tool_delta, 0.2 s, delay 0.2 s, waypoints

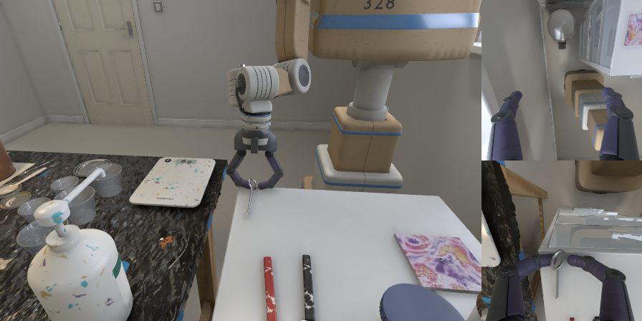R 27 360 504, -2 99 -12, 99 0 -12, 15, tips 0 -16 130, 0 16 131. L 651 98 390, 0 100 0, -99 0 11, 126, tips 0 75 146, 0 -74 147. Camera 514, -1 49 87, 100 1 0

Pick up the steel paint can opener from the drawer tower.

R500500499500501500489t500505500i500493500 L500500500
